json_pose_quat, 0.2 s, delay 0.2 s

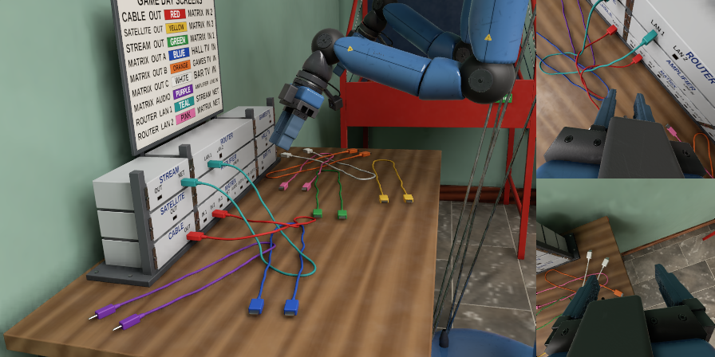R 483 -419 253, 57 -10 -82, -17 -99 0, 94. L 505 214 176, 42 34 -84, 63 -78 0, 32. Base. Camera 168 1279 446, 31 -90 -30, -95 -31 -6
{"right": {"position": [0.483, -0.419, 0.253], "rotation": [0.025, 0.950, -0.082, 0.300], "gripper": 0.094}, "left": {"position": [0.505, 0.214, 0.176], "rotation": [0.094, -0.904, -0.322, -0.266], "gripper": 0.032}, "base": [0.000, 0.000, 0.000]}

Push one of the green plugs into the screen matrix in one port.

{"right": {"position": [0.482, -0.419, 0.253]}, "left": {"position": [0.474, 0.180, 0.157], "rotation": [0.165, -0.801, -0.511, -0.263]}}
